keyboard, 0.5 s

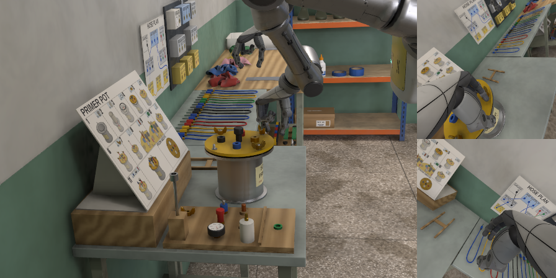R 122 384 1842, -1 100 0, -99 -1 16, 44, tips 14 20 134, 26 81 135, 7 81 136, -11 44 71. L 160 499 1457, 0 100 0, 77 0 -63, 21, tips 14 -23 134, 18 -73 135, 6 -47 80, -11 -44 71. Base. Camera 687, -2 34 94, 100 6 0

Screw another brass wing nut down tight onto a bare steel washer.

L> a25 w4 index -2 -4 1
